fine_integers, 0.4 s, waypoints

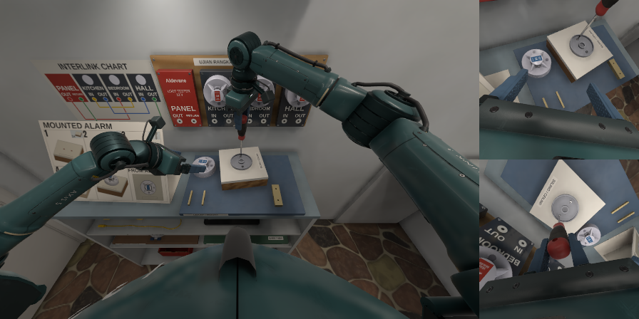R 571 -12 1065, 16 2 -99, -84 53 -13, 32. L 463 155 994, 56 -42 -71, -59 -81 2, 105. Base. Head -1 45. Camera 111 -1 1352, 71 -1 -71, -1 -100 0
57134,-1243,106485,-14530,26134,-930,3238,46325,15538,99379,25644,-8241,10497,10490,0,0,0,-94,7854

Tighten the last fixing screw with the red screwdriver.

56937,-1171,106496,-25196,16760,-1958,0,46311,15534,99384,25643,-8244,10500,10490,-12,-7,0,-93,7850
